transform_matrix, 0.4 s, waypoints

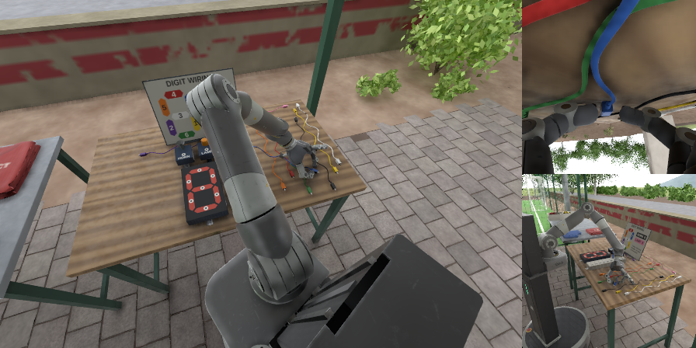R 284 -466 810, -60 -38 -71, 43 -90 12, 25, tips 0 -25 158, 30 126 155, 0 23 160, -30 125 156. Base. Head -41 53. Camera -4 109 1560, 46 -39 -80, -65 -76 0
matrix: 0.680 0.429 -0.595 0.284 0.231 -0.895 -0.381 -0.466 -0.696 0.121 -0.708 0.810; gripper: 0.025; thumb: 0.000 -0.025 0.158; index: 0.030 0.126 0.155; middle: 0.000 0.023 0.160; ring: -0.030 0.125 0.156
base: 0.000 0.000 0.000
head: -0.707 0.923

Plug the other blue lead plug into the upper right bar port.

matrix: 0.674 0.429 -0.601 0.285 0.237 -0.896 -0.374 -0.467 -0.700 0.110 -0.706 0.808; gripper: 0.012; thumb: 0.000 -0.019 0.158; index: 0.030 0.125 0.157; middle: 0.000 0.015 0.160; ring: -0.030 0.125 0.157
